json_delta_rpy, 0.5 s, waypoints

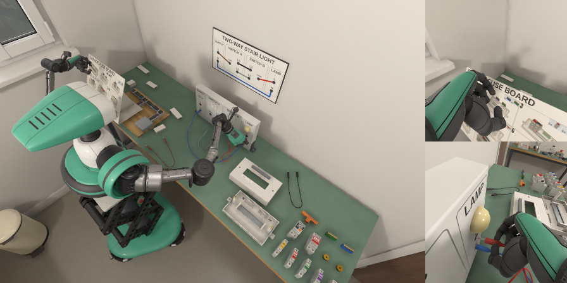R 644 -335 105, 42 -3 -91, -8 -100 0, 1, tips 18 34 106, 19 55 109, 6 45 62, -10 43 56, -22 42 51. L 292 525 345, 57 -25 -78, -56 -81 -16, 13, tips 17 -27 106, 17 -67 107, 7 -43 74, -10 -40 66, -22 -39 60. Base. Camera -54 -719 1146, 45 39 -80, 68 -73 2

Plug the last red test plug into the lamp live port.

{"right": {"position": {"x": 9.8, "y": -0.5, "z": 0.6}, "rotation": {"roll": 0.0, "pitch": -0.1, "yaw": -0.1}, "grip": 0.00, "thumb": {"thumb_x": 0.6, "thumb_y": 6.9, "thumb_z": -3.0}, "index": {"index_x": 0.7, "index_y": -6.8, "index_z": -3.8}, "middle": {"middle_x": 0.0, "middle_y": 0.0, "middle_z": -0.1}, "ring": {"ring_x": -0.1, "ring_y": 0.3, "ring_z": -0.3}, "little": {"little_x": 0.7, "little_y": -0.9, "little_z": 0.6}}, "left": {"position": {"x": -0.1, "y": 0.0, "z": 0.0}, "thumb": {"thumb_x": 0.0, "thumb_y": 0.2, "thumb_z": -0.5}, "index": {"index_x": 0.2, "index_y": -0.4, "index_z": -0.3}, "middle": {"middle_x": 0.0, "middle_y": 0.0, "middle_z": 0.1}, "ring": {"ring_x": 0.0, "ring_y": -0.1, "ring_z": -0.7}, "little": {"little_x": 0.3, "little_y": 0.0, "little_z": 0.1}}, "base": {"forward": -0.1, "left": 0.0, "turn_left": 0.0}}
